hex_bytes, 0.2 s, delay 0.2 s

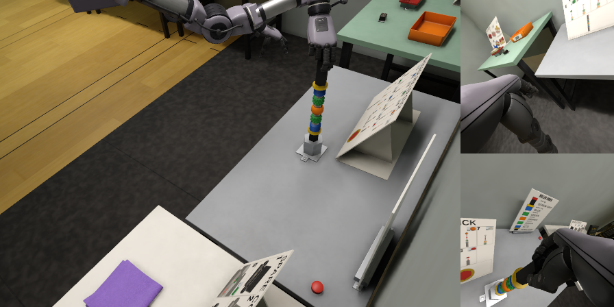R 237 597 908, 1 100 0, 6 0 -100, 27, tips 14 25 124, 22 67 125, 5 67 125, -12 42 56, -28 39 51. L 128 857 1416, 0 100 0, -98 0 -21, 96, tips 15 12 123, 26 -105 124, 5 -106 125, -16 -106 122, -40 -102 103. Base. Camera 1705, -6 73 68, 100 8 0

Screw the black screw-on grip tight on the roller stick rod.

800800800800800800E06800800800800800800800800800800800800800800800800800800800800800000800800800800800800800800800800800800800800800800800800
